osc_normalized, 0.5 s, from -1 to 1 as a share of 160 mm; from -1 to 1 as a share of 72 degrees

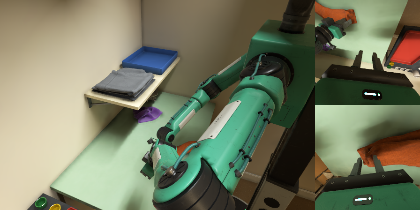R 398 208 47, -11 24 -96, 16 -95 -26, 36. L 377 381 250, 42 -16 -90, 0 98 -17, 30. Base. Camera 63 836 953, 43 -71 -56, -85 -53 2

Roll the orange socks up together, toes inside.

[0.004, -0.028, 0.263, -0.002, 0.001, -0.006, 0.35, 0.000, 0.000, 0.000, 0.000, 0.000, 0.000, 0.45, 0.000, 0.000, 0.000]
